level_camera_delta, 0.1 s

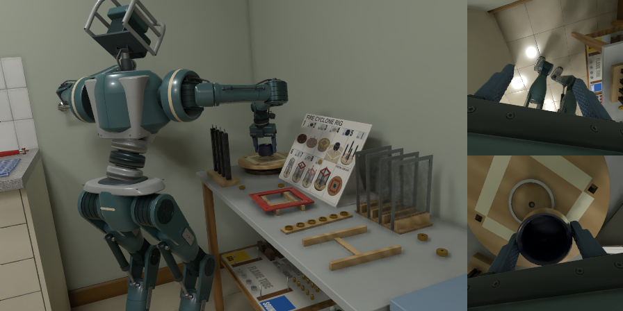R 114 394 1745, 8 98 19, 90 1 -43, 75. L -478 181 1844, 0 100 0, 99 0 -13, 91. Base. Camera 1251, -2 23 97, 100 8 0

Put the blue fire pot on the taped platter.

R499502537501500500490 L500500500 B500500500
